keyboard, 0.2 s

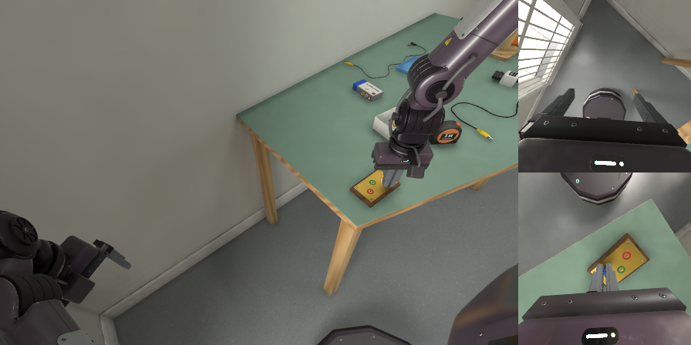R 269 556 397, 0 100 0, -100 0 8, 4. L -339 450 118, 0 100 0, 42 0 91, 110. Base. Camera 595, -9 77 63, 99 12 0

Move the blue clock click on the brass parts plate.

R> f1 w1 x4
